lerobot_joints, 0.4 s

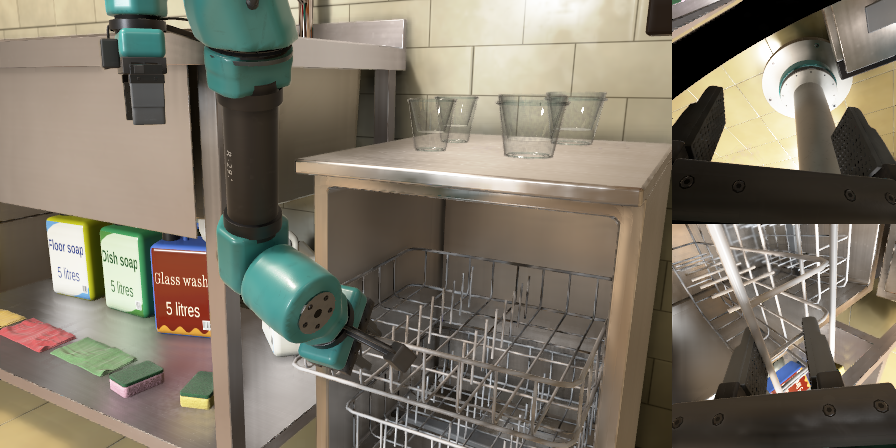R joints -27 99 83 -12 -38 69, 585 227 492, 46 63 -63, -37 -50 -78, 32. L joints 24 31 139 95 -18 -102, 306 329 789, 0 0 -100, 32 -95 0, 94. Camera 494 -498 833, 8 97 -23, 100 -8 0
{"right_j1.pos": -26.6, "right_j2.pos": 98.8, "right_j3.pos": 83.0, "right_j4.pos": -12.0, "right_j5.pos": -38.4, "right_j6.pos": 69.5, "right_grip.pos": 34, "left_j1.pos": 24.4, "left_j2.pos": 30.8, "left_j3.pos": 139.1, "left_j4.pos": 94.8, "left_j5.pos": -18.2, "left_j6.pos": -102.4, "left_grip.pos": 100}

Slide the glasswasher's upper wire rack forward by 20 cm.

{"right_j1.pos": -23.7, "right_j2.pos": 97.2, "right_j3.pos": 90.9, "right_j4.pos": -13.7, "right_j5.pos": -44.6, "right_j6.pos": 67.4, "right_grip.pos": 33, "left_j1.pos": 24.4, "left_j2.pos": 30.8, "left_j3.pos": 139.1, "left_j4.pos": 94.9, "left_j5.pos": -18.2, "left_j6.pos": -102.3, "left_grip.pos": 100}
